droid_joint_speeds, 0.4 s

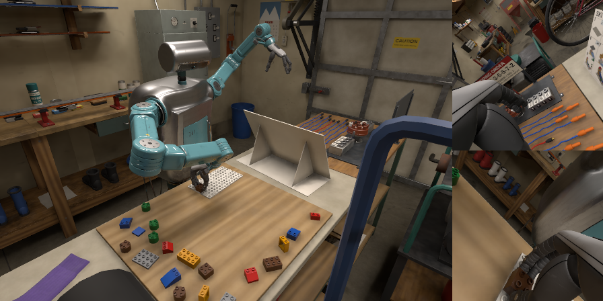R joints 95 50 -104 123 117 -82 -102, 278 -193 40, 0 2 -100, -98 21 1, 25, tips 15 26 124, 23 66 125, 6 66 124. L joints 41 107 11 100 108 -94 13, 346 478 408, 0 0 -100, -100 0 0, 96, tips 15 12 123, 21 -106 124, 4 -106 125. Torso joints 298. Base. Camera 796 -937 657, -42 79 -45, 88 48 1

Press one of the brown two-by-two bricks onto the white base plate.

[0.00, -0.02, -0.07, -0.02, -0.03, 0.05, -0.03, 0.89, 0.000, 0.000, 0.000, 0.000, 0.000, 0.000, 0.000, -0.001, 0.001, -0.01, 0.01, 0.01, 0.00, 0.01, 0.01, 0.00, 0.00, 0.000, 0.000, 0.000, 0.000, 0.000, 0.000, 0.000, 0.000, 0.000, -0.001, 0.000, 0.000, 0.000]
